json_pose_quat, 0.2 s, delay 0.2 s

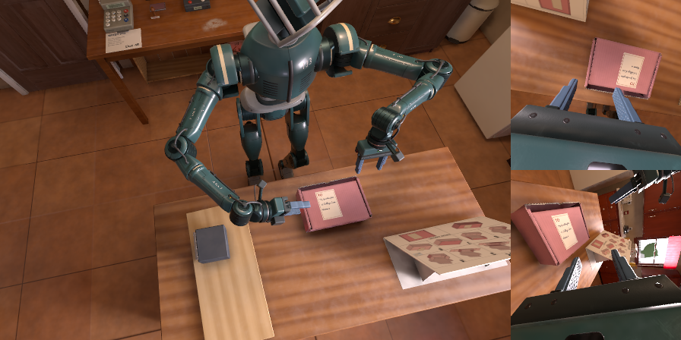R 558 -63 1104, 3 93 -37, 1 37 93, 55. L 471 206 1098, 32 -2 -95, -4 -100 1, 66. Base. Camera 763 -243 1984, -39 7 -92, 21 98 -2
{"right": {"position": [0.558, -0.063, 1.104], "rotation": [0.011, 0.010, 0.829, 0.559], "gripper": 0.055}, "left": {"position": [0.471, 0.206, 1.098], "rotation": [0.006, 0.986, -0.019, 0.163], "gripper": 0.066}, "base": [0.000, 0.000, 0.000]}

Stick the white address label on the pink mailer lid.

{"right": {"position": [0.558, -0.062, 1.104]}, "left": {"position": [0.446, 0.238, 1.121], "rotation": [0.007, 0.985, -0.018, 0.172]}}
